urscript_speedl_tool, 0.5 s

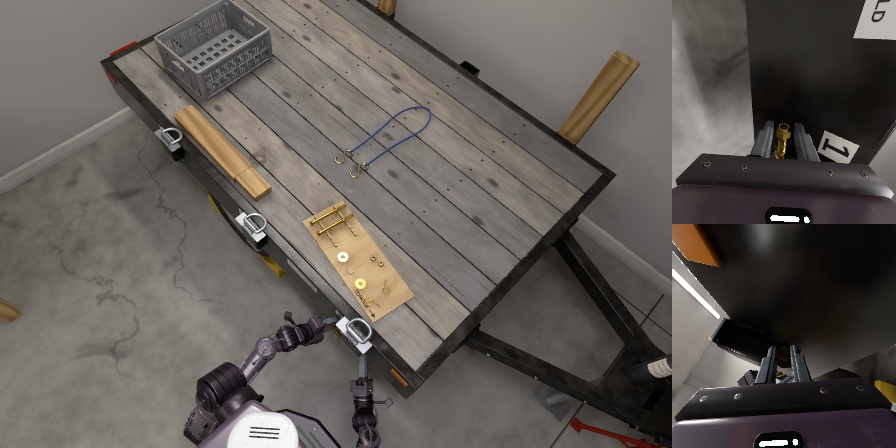R 158 1614 357, -1 -29 96, 31 91 28, 18. L 47 1608 476, 71 56 42, 42 -82 39, 29. Base. Camera 2246, 3 88 48, 100 -4 0

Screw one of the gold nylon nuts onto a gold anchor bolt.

speedl(in_tool([0.000, 0.000, 0.000, 0.00, 0.00, 0.00]), a=5) # right
rq_move(254) # right
speedl(in_tool([-0.001, 0.001, 0.000, 0.00, 0.00, 0.00]), a=5) # left
rq_move(255) # left
set_base([0.000, 0.000, 0.000])
